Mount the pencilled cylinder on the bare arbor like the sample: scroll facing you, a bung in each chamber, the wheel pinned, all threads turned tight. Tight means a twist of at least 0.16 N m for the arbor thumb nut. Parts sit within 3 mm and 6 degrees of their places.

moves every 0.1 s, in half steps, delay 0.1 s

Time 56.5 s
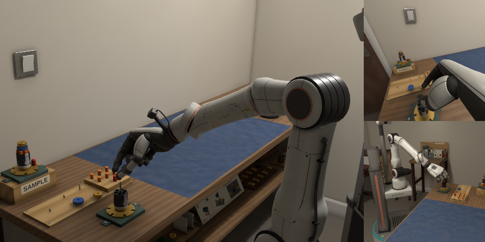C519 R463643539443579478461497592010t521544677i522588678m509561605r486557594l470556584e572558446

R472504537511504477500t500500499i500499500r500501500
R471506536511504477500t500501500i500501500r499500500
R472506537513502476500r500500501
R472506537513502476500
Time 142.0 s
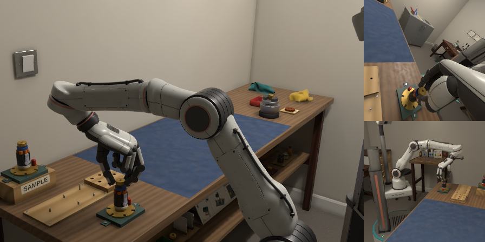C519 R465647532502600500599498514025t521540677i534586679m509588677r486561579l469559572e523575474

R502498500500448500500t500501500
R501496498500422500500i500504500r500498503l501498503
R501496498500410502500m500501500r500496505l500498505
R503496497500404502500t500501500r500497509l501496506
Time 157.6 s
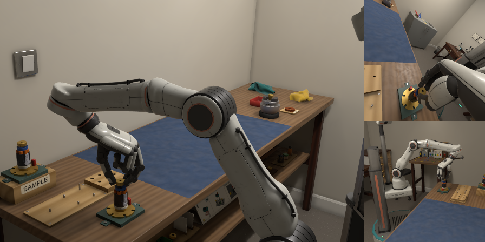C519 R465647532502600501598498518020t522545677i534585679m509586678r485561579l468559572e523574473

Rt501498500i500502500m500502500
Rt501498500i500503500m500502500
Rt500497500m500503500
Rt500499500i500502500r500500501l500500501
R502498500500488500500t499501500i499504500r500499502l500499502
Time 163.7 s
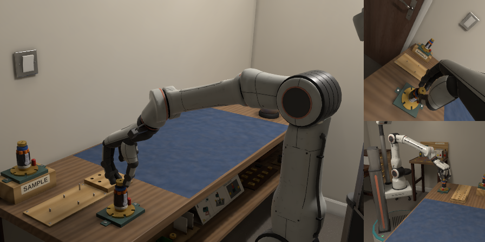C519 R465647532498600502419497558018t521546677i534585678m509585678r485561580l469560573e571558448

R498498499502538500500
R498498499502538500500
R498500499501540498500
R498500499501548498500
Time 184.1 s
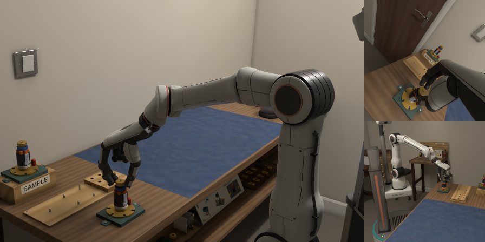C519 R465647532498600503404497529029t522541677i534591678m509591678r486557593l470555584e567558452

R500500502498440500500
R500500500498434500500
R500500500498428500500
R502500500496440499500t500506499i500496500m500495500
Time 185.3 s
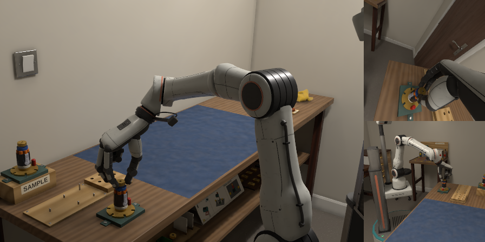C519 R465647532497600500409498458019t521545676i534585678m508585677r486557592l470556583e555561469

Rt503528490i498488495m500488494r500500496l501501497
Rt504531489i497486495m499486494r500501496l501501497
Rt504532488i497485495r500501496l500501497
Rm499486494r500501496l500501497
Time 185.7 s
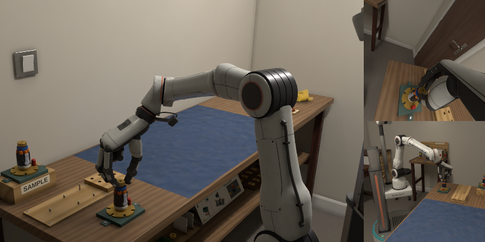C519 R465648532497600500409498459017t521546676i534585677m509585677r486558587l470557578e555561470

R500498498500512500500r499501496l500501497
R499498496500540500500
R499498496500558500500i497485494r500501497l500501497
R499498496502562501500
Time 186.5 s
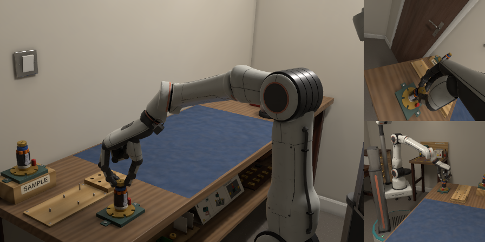C519 R466647532498600501401498514017t522546676i534585677m508583677r486560579l469559572e564558456

R498498499502540500500
R498498499502536500500
R498498499502534500500
R498498499502534500500
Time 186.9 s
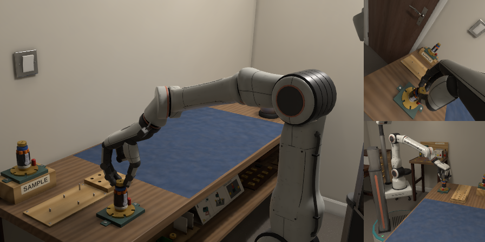C519 R466647532498600501410498543017t522546676i534585677m508583677r486560579l469559572e569558450

R498498499502532501500
R498498499502530501500
R498498500502530500500
R498498500502530500500
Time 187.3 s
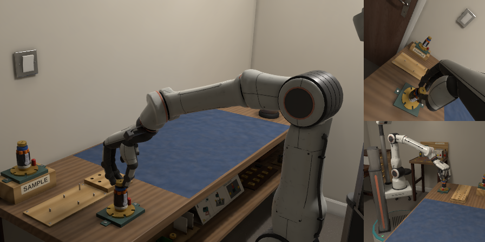C519 R465647532498600502423497563017t520547676i535584677m508584677r486560579l469559572e571558448

R498498500502532500500
R499498502500534500500
R499498502500540500500
R499498502502544500500t509532488i496486495
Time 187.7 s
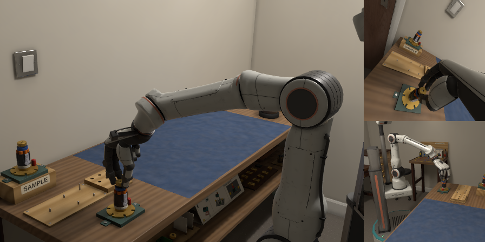C519 R465647531498600502439497580017t518547676i535584677m508585677r486560579l469559572e571558448

R499498502501550498500
R501496504501562498500
R500498502502572500500
R499498502502578500500t512532488i497485494
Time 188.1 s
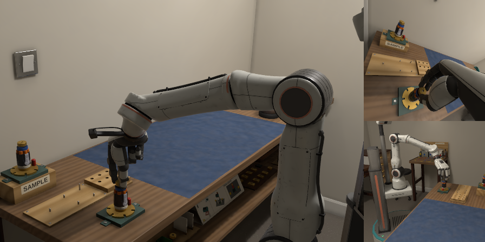C519 R465647531499600502473498596016t517547676i534584677m508584677r486560579l469559572e567558451

R499496502501580498500
R499496502500582498500
R497496503500582498500t516532488i496484494m500489495
R495496503500584498500
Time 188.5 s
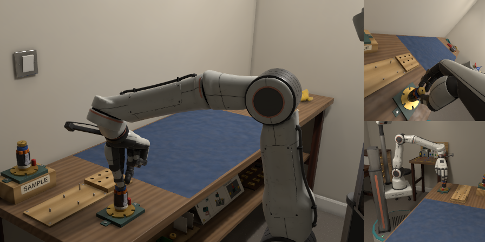C519 R466648532500600502531498595013t513548675i535585677m508580676r486560579l469559572e552560457

R495496503500568498500t520531488i496483494m500492496
R493496504500536498500t512530489i497485495m500491495
hold
hold
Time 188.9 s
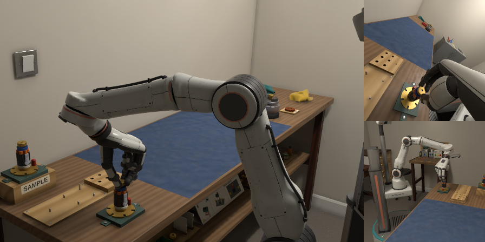C519 R466648531502600501570498571012t512550674i534586678m508580675r486560579l469559572e538565463

Rt510522493i498487496m500492496
Rt504509498i499495499m500497499
Rt500499500i500501500m500501500
Rm500501500
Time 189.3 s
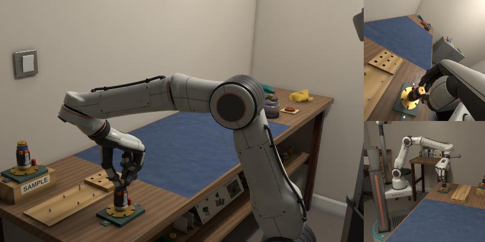C519 R466648531502600501570498571014t510549674i534586678m508581676r486560579l469559572e537565463

Rt501499500i500502500m500501500
Rt501498500i500502500m500502500
Rt502495500i500505500m500505500r500499501l500499501
Rt507494501i499504500m500507500r500500505l501498505
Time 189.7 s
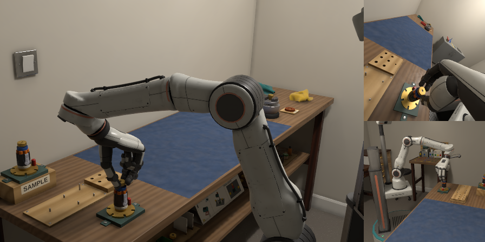C519 R465647532502600501570498571019t510546674i534589678m508585676r486560579l469559572e537565463

Rt510494502m501508501r500498505l500498504
Rt507497502m501505502r500498510l501498507
R502496500t504497501i500503500m500504501l500499505
R502474500t501495500i500506500m500505500r500499506l500500504
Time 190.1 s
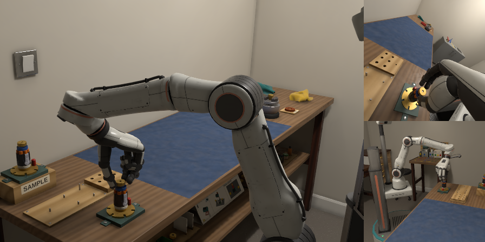C519 R465647532502600501570498571032t520540676i534592678m509593678r486558589l469556579e537565463

R504450499503500503500t501495500r500500503l500500502
R520446487514502515500m500503500r500500502l501500502
R537458473527504528500l501500502
R549476464538504538500l501500502
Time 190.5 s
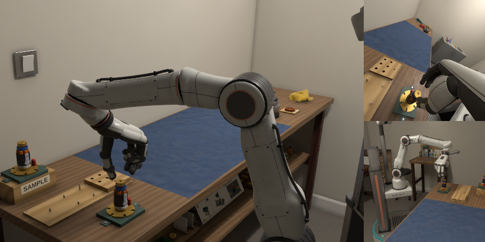C519 R468638530491599512571498570042t521535676i534598678m509598678r486557593l470556583e549561457

R551494463541504542500l500499502
R552504461543506543500l500499501
R552506459545508543500
R547506464540506538500
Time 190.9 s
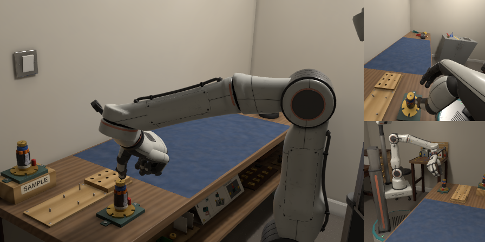C519 R477636523462582543574499567042t521535676i534598678m509598678r486557593l469555585e576558448

R537508473530506532500
R523506484519504518500
R509502494508502506500
R502500501
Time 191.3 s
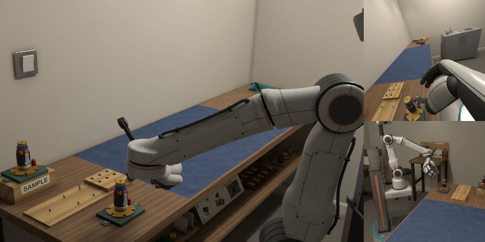C519 R482636519451566556575500566042t521535676i534598678m509598678r486557593l469555584e585559447

hold
hold
hold
hold
R500500500
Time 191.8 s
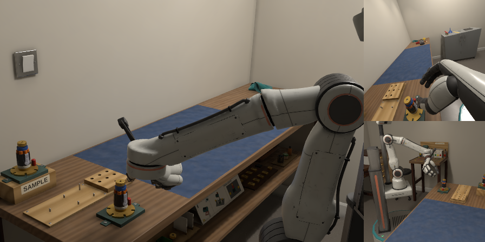C519 R482637520451567556576500565042t521535676i534598678m509598678r486557593l469555584e585559447

R500502502500502500500
hold
hold
hold
hold
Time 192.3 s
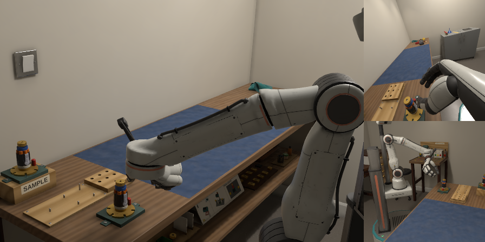C519 R482637520452567557576500565042t521535676i534598678m509598678r486557593l469555584e584559447

hold
hold
hold
hold
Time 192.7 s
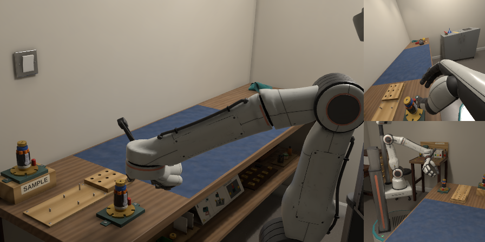C519 R482637520452567557576500565042t521535676i534598678m509598678r486557593l469555584e584559447

hold
hold
hold
hold
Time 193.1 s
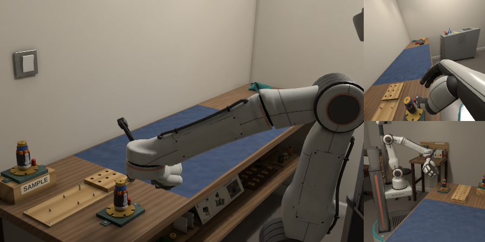C519 R482637520452567557576500565042t521535676i534598678m509598678r486557593l469555584e584559447

done
